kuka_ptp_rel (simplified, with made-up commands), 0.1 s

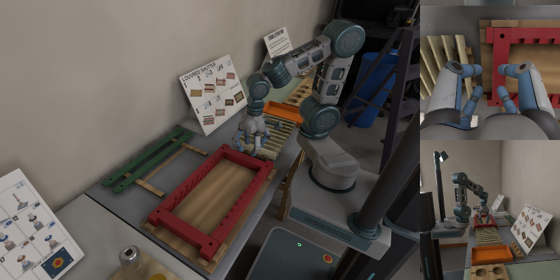R joints 46 -84 -8 137 2 53 -8, 370 21 90, 0 -3 -100, 72 70 -2, 53, tips 0 -36 157, 36 0 158, 0 36 158, -36 0 157. Torso joints 584. Base. Camera 84 774 696, 43 -68 -59, -84 -54 1

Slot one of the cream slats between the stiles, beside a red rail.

PTP_REL {A1 2.26, A2 0.51, A3 -1.59, A4 1.53, A5 -0.24, A6 -0.26, A7 -3.11}
GRIP(31.1)
SET_thumb({thumb_x 0.0, thumb_y 3.8, thumb_z 0.0})
SET_index({index_x -4.1, index_y 0.0, index_z 0.0})
SET_middle({middle_x 0.0, middle_y -4.0, middle_z 0.0})
SET_ring({ring_x 4.0, ring_y 0.0, ring_z 0.0})
